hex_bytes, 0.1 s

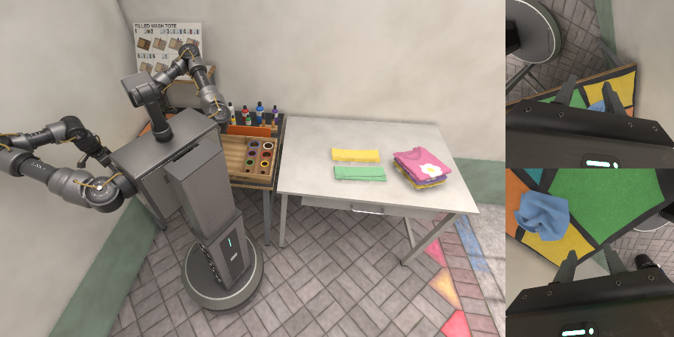R -543 845 1035, -18 98 0, 74 14 -66, 49. L -744 846 807, -2 98 18, -75 -13 65, 49. Base. Camera 1855, -4 74 67, 100 6 0

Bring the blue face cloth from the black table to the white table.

8008008008008008008D08008008008008008008F084A800821
